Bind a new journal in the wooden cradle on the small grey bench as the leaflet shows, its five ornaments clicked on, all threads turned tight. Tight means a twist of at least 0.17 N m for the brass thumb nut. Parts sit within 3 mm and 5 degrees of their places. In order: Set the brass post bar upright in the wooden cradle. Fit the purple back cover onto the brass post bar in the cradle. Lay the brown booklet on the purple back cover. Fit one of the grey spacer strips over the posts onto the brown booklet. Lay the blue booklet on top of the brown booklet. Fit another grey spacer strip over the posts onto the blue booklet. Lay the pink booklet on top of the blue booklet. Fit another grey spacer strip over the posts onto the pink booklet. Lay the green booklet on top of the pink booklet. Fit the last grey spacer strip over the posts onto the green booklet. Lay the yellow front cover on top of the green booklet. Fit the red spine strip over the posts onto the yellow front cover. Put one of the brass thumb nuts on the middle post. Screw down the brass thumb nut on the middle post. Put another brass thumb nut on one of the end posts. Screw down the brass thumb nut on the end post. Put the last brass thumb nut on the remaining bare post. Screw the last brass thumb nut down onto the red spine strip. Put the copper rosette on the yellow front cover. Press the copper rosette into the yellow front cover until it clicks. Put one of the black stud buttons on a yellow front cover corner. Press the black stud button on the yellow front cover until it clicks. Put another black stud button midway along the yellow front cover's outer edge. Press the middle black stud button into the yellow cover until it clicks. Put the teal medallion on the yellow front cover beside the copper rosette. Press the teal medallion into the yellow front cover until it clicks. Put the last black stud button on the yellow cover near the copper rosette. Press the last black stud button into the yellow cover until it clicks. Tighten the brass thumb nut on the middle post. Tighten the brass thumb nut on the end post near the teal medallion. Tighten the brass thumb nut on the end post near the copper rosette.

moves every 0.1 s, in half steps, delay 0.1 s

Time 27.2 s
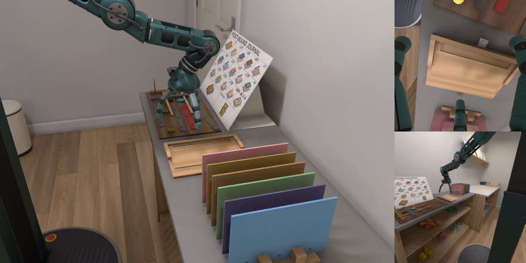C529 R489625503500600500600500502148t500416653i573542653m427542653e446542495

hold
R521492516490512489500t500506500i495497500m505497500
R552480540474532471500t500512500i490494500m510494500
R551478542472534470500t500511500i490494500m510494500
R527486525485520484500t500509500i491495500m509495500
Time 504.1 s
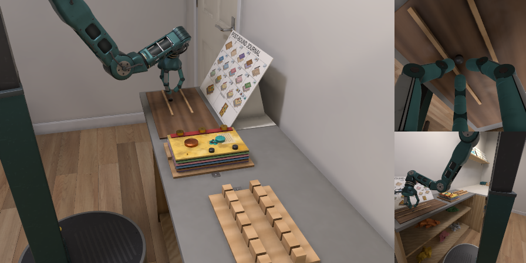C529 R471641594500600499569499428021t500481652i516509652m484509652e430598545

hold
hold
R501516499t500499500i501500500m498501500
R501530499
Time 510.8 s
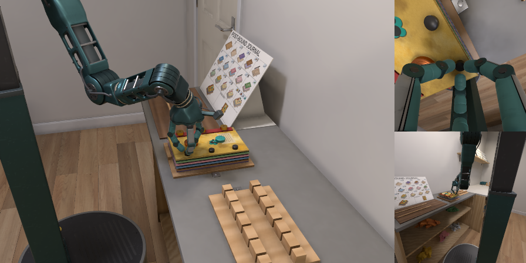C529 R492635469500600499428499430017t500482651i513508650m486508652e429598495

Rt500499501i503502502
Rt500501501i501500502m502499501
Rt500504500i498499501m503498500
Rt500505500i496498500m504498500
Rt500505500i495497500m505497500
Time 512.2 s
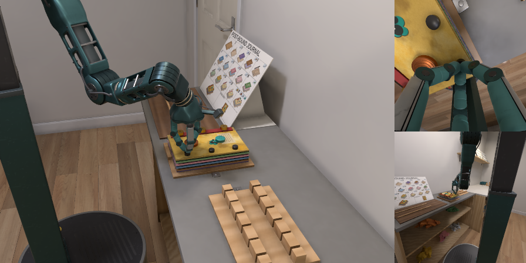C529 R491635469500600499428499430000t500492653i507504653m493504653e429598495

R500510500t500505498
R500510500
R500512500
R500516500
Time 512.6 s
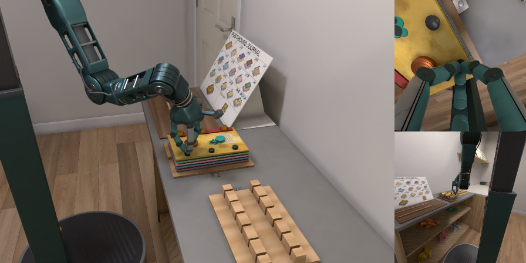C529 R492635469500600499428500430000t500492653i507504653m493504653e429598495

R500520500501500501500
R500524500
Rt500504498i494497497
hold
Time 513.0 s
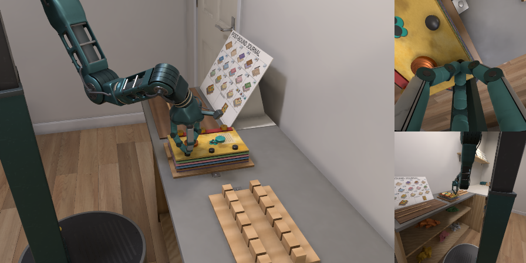C529 R492635469501600499428500430000t500492653i507504653m493504653e429598495

hold
R505506512501496501500t500502498i496498498m504498498
R509490529501492501500t500494499i504502499m496502499
R522488560501484501500t500485500i513507500m487508500
R531488586501478501500t500483500i515509500m484509500
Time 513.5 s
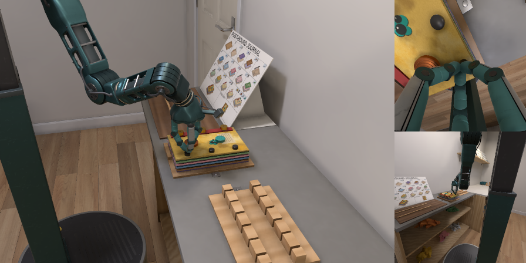C529 R492635472500600500430500428001t500491652i507504653m493504653e429598496

R535496606501472501500
R535500608501472501500m493504500
R533510596503476500500m498501500
R527518575503480500500
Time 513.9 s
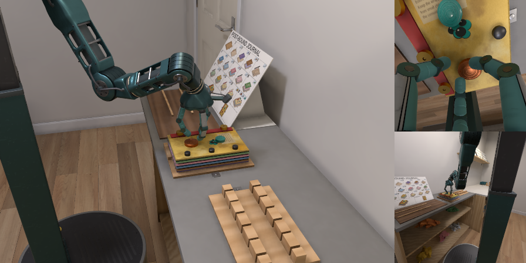C529 R499634492499600500444499417034t500474652i522512653m478513653e433598503

R516528546501488499500
R506534524500494500500t500494503
R502524507
hold
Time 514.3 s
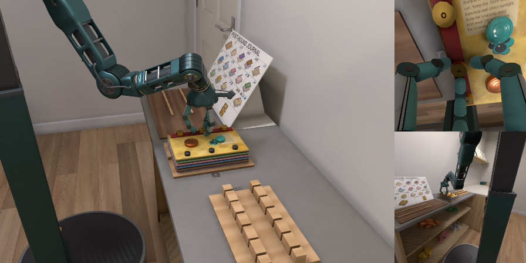C529 R503638502499600500453500412034t500475652i522513653m478513652e435598507

hold
hold
R506510502501500499500t500507500i494497500m502499502
R506506502t500512500i490494500m507496502
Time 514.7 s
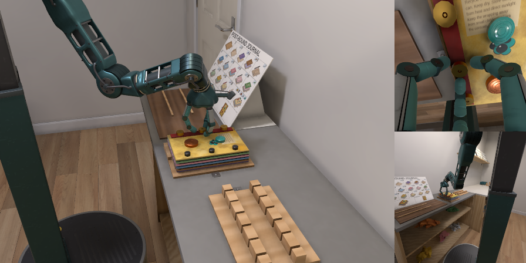C529 R503638502499600500453500412035t500474653i522513653m479512651e435598507

R506506502501500496500t500506500i495497500m508495502
Rt500506499i494497499
Rt500511494i485491491m510494494
R503512500501508499500t500521488i473484481m523487484
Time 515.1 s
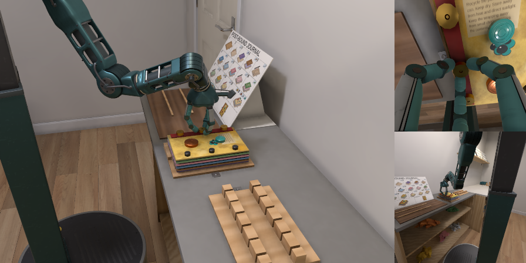C529 R503637503500600500453500412022t500482653i517510654m482510653e435598507

R503510500500550500500t500523486i469482477m527485480
R501508499500596500500t500522487i469482477m527484481
R501508499500620500500t500525485i465480472m531482477
R501506496500618500500t500525484i463479469m531482475
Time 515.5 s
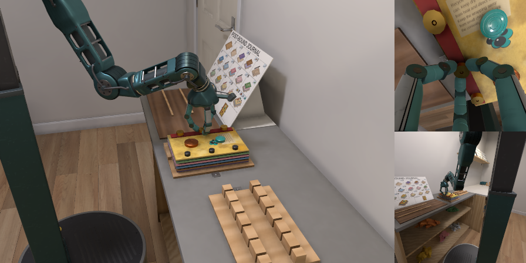C529 R503638503500600501427500431017t500486650i516509652m485509650e431600509

R498506496500578500500
R497506500500534500500i465480470
Ri466481472
hold
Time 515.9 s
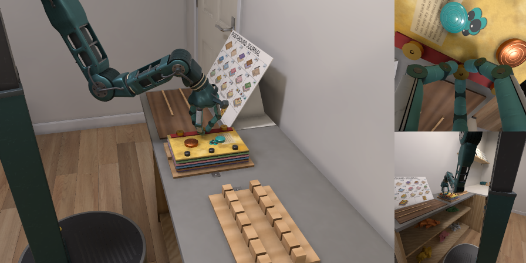C529 R504638502500600501402501479016t500487650i513508651m482511651e426603513

R500500503500500500500
Rt500524485i466482472
Ri466482471
Ri466482471m535481474
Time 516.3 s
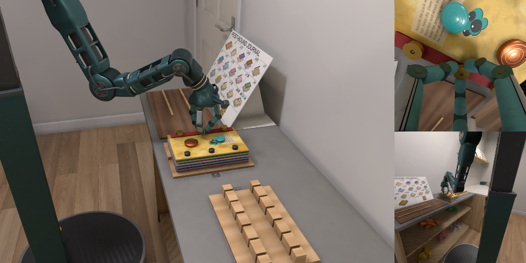C529 R504638502500600500403500477016t500488650i513508651m481511651e427603513

R499500501500500500500i465483471m535481474
Ri465483471m535481474
Ri465483471m535481474
Ri465483471m535481474
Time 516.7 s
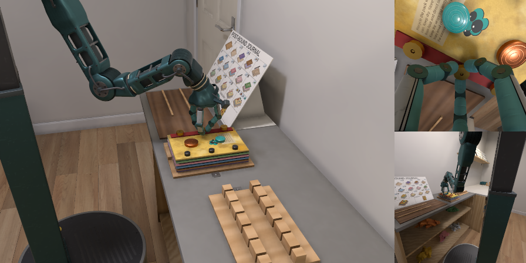C529 R504638502500600500403500476016t500488650i513508651m481511651e427602513

Rt499522486i466483473m534482476
R499502501500506500500t500511494i482492489m518490491
R496504502501508499500t500499500i499500500m501500500
R495504503501508499500i501500500m499500500
Rt500498500i501500500
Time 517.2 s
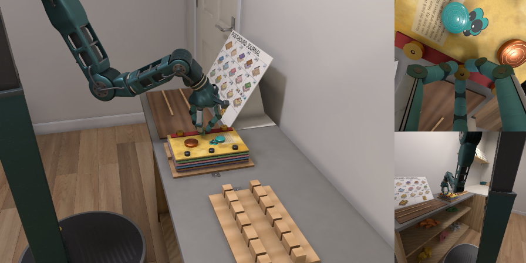C529 R504638502501600501402501478019t500487650i515509652m480511651e427603513

Rt500498500i500500499m499501500
R496504502t500497500i501501499m498501500
Rt500491501i505503499m495503500
Rt500488503i506504500m496502501
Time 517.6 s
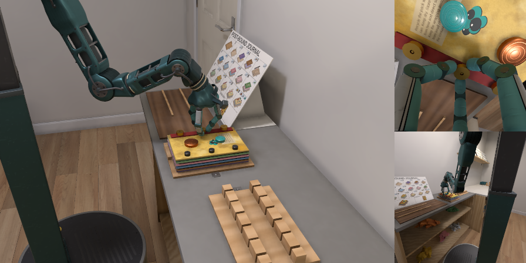C529 R504638502501600501402501480024t500485650i518510652m479512651e426603513

Rt500486503m498501501
R500504500500502500500t500487504i502501501m501500501
Rt500489503m502499500
R501506499500502503500t500490503m502499500
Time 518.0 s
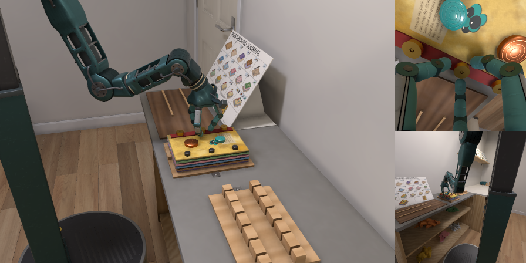C529 R503638503501600501402501480036t500475651i523513652m476514652e425603513

R501506499t500491503
hold
Rt500492504
R503496500501496501500
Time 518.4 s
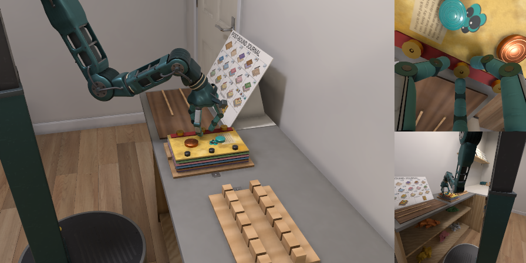C529 R503638503501600501402501481036t500473651i523513653m478513652e426603513

R508478499500490503500
R524472503499472501500t500496502
R539476508499448501500t500505499
R550486513500428503500t500507498
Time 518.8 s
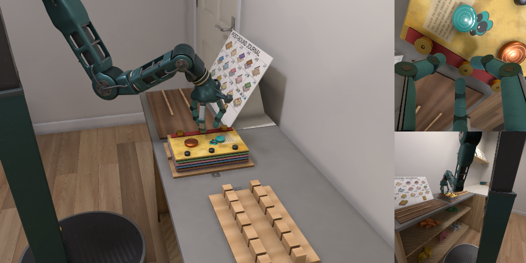C529 R507634503500600500406500467040t500466655i523513653m478513652e429601512

R559492512501418501500t500507497
R556500512500420500500
R549508511501430499500
R535518509501450499500
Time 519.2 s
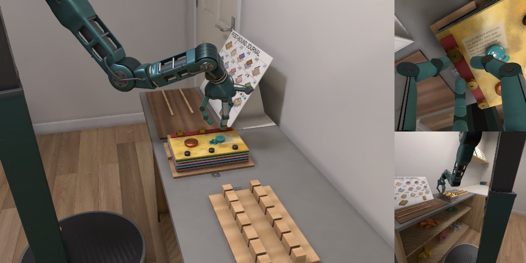C529 R519633506499600500442499418035t500474652i523513653m478513652e447590508

R517526505501474499500
R504524501501490499500
R500512500
hold
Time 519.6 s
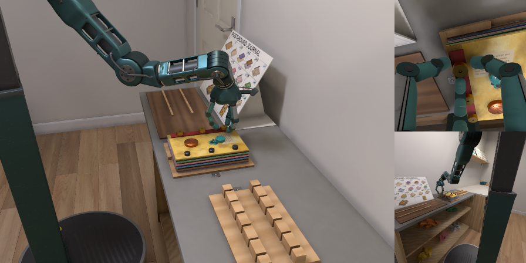C529 R521637507499600501453500412035t500474652i523513653m478513652e450588507

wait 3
R499502499
R499504499
hold
Rm499501501
R501502499
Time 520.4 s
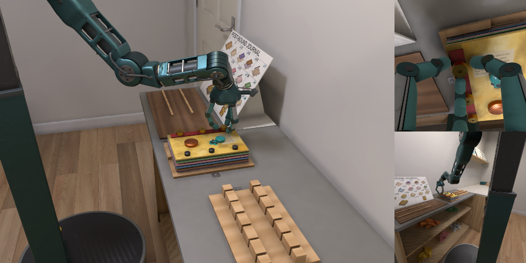C529 R521637507499600501453500412034t500475652i523513653m478513652e450588507

Ri499500500
R501502499499498499500t500505501i494497500m504498501
R501500499t500511501i490494500m509495501
Rt500504499i494496498m506496498
R503500500t500515492i481489489m520488489
Rt500521487i475485482m526485482
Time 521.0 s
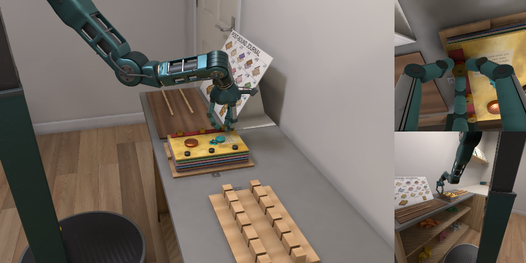C529 R521637507500600500453500412021t500480653i515509652m483510652e450588507

R503498500499502499500t500526485i471483478m531482477
R501498499499532499500t500527484i469482475m533481474
R501498499499578499500t500527483i468481474m534480473
R499498499500612500500
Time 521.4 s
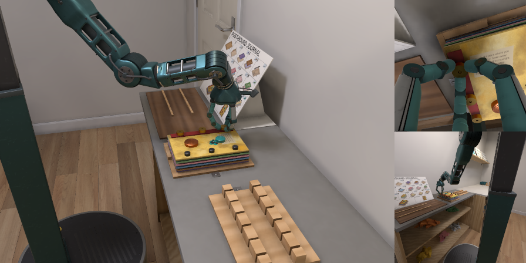C529 R522638507500600499440499420017t500483651i513507650m484509651e449589508

R496498502501622499500t500526484i470483475m535480472
R497498503500594497500
R500498503500548497500
hold
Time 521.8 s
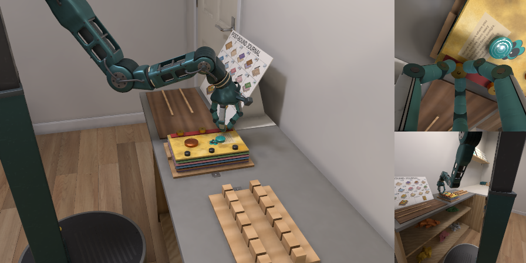C529 R521638506500600500402500480016t500483650i512507650m484509652e441595513

hold
Rt500525485i472484477m534480473
R500496503t500512494i485492491m518489490
Rt500499500i499500500m501500500
Ri501500500m499500500
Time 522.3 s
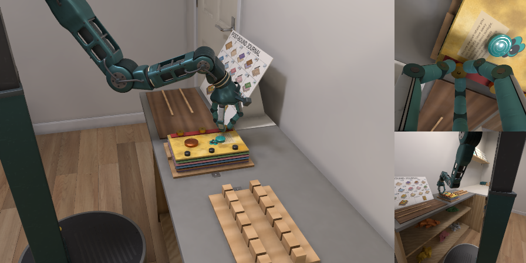C529 R521637506500600500402500480018t500483651i513507651m483510652e441595513

Rt500499500i501501500m499500500
Rt500498499i501501499m499500499
Rt500497500i502501499m498501499
Rt500496500i502501499m497501500
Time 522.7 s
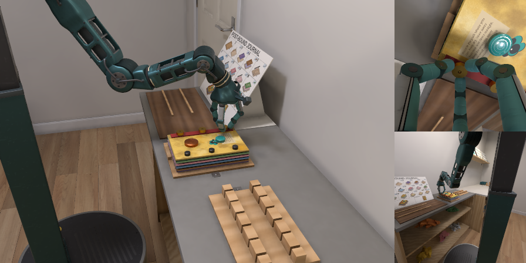C529 R521637506500600500402500481023t500481650i515509651m481511652e441595513

Rt500499500m498501500
hold
Rt500499501i503502501
Rt500497501i504502501m499501500
Ri504503502
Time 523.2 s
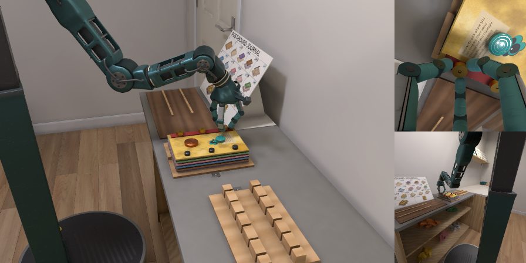C529 R521637506500600500402500481029t500477651i519511651m479512652e441595513

Rt500497501m499501501
Ri502501501
hold
R499500501500474500500i501501500
R500498503499428501500
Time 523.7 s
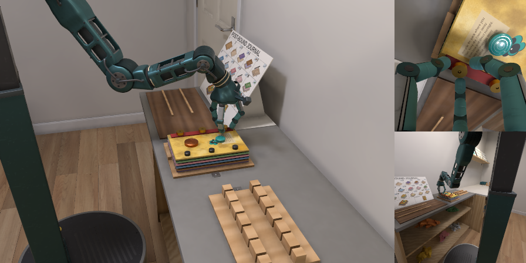C529 R521637507500600500402500479034t500475652i521512652m478513653e441595513

R500498503499392501500t500505500i495497500m505497500
R503498500501378501500t500511500i491495500m510494500
R503500500503402500500t500507497i491495496m510494495
R503498500501448499500t500501500i499500500m502499499
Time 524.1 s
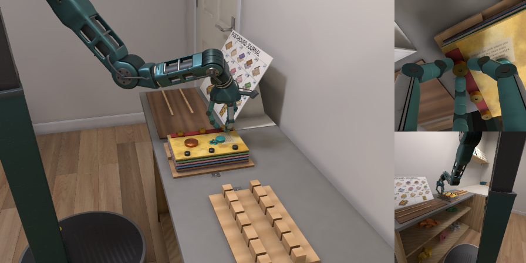C529 R521637507499600499442499419022t500481653i517510653m483510653e447591509

Rt500506498i493496497m509495496
R500498500500500500500t500518492i479488488m523487487
R499498499500528500500t500527485i468482477m534481476
R499500499500574500500t500523487i472484480m530483479
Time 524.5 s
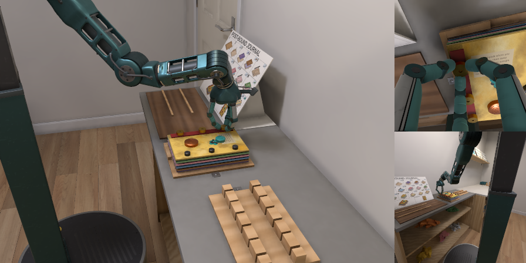C529 R521637507500600499447500415017t500484651i514508651m485509652e449589508

R499500499500610500500t500522488i474485482
R494498500500624500500t500523486i472484479m532481476
R496498502500600497500t500525485i470483477m535479473
R501498501500554497500t500528483i470483476m534480473
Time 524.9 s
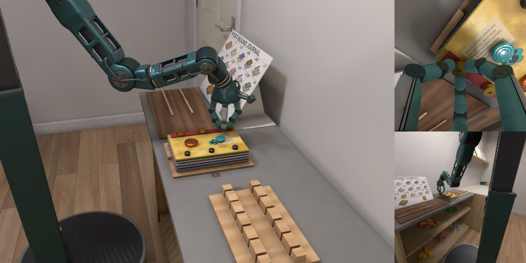C529 R521637507499600500405499468017t500481652i513508651m486508652e443594511

Ri469482476m532481474
Ri467481475m530482476
R501500496499502499500t500525484i467481475
Rt500525485i468481476m529483477
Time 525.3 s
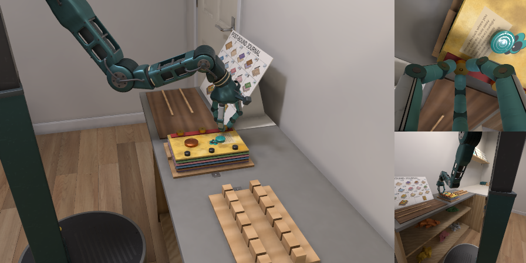C529 R521637507500600501402500480016t500484651i516509652m487508651e441595513

hold
R500500500500500500500
hold
hold
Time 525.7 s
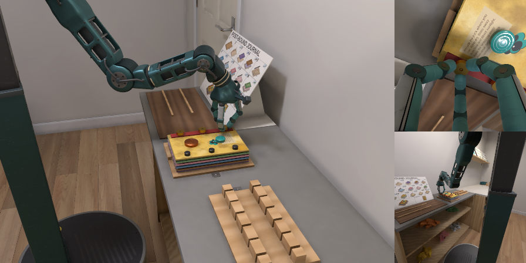C529 R521637508500600500402500481016t500484651i516509652m487507651e441595514

hold
R500500500500500500500
Rt500524485i468481476m529484478
hold
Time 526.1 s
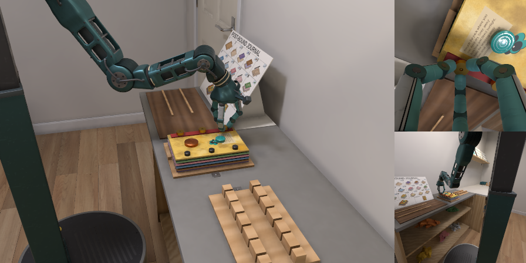C529 R521637508500600500402500480016t500484651i516509652m487507651e441595514

hold
R500500497t500518490i476486485m521488486
R500498494t500505498i492495497m507496497
Rt500499500i500500501m499500500
R500500494499502499500t500499500i501501500
Rt500499499i502501499m499500499
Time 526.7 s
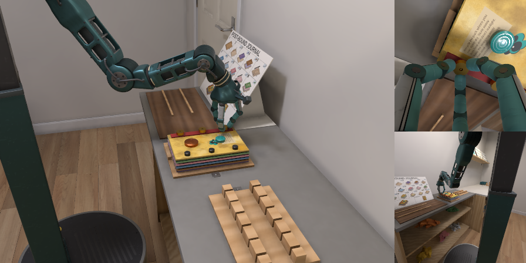C529 R521637507500600500402500480019t500482652i517510653m486508652e441595513

Rt500499499i502501499m500500499
Rt500495500i505503500m495503500
Rt500493501m494504500
R500500500m493504500
